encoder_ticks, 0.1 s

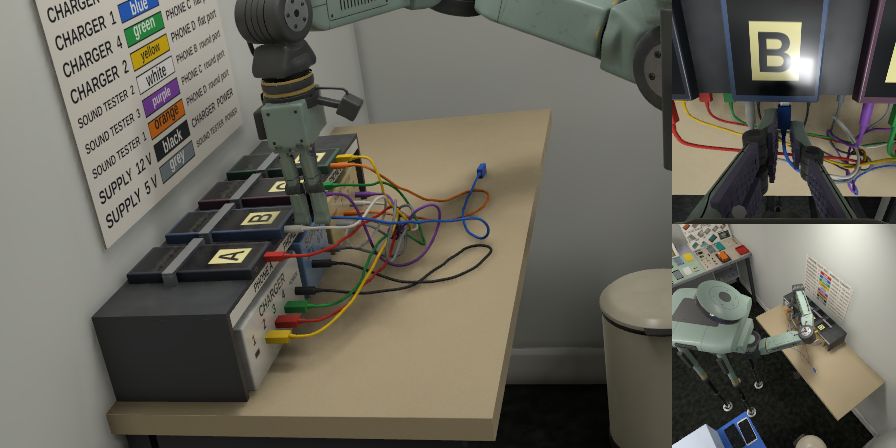R joints -9 106 -82 102 108 -95 67, 451 429 933, 0 -1 -100, 72 -70 0, 11. Torso joints 619. Base. Camera -564 892 1360, 83 -40 -38, -49 -86 -17
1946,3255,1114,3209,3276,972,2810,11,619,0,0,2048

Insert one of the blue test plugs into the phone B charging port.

1939,3254,1111,3192,3267,973,2800,0,619,0,0,2048
